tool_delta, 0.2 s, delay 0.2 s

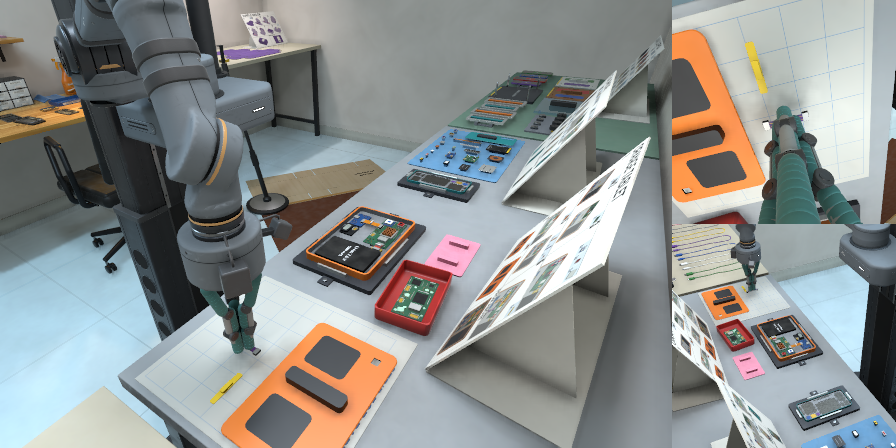R -148 451 411, 0 100 0, -100 0 7, 3. Base. Camera 488, -1 52 85, 100 2 0

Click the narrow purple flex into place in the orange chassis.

R489495486500500500497
